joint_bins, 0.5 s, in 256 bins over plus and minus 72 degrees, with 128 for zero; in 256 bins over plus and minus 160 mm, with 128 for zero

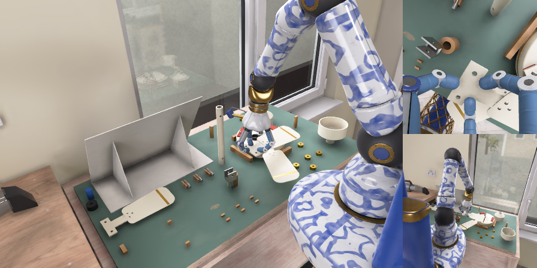R joints -19 24 -23 124 29 35 63, 438 28 143, 3 12 -99, 2 -99 -12, 31, tips 0 -25 131, 20 12 132, -20 12 133. Torso joints 567. Base. Camera -172 625 733, 72 -47 -52, -58 -81 -8

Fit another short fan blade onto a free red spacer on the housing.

152 140 125 101 126 148 109 30 128 128 128 128 128 128 128 128 128 128 128 128 128
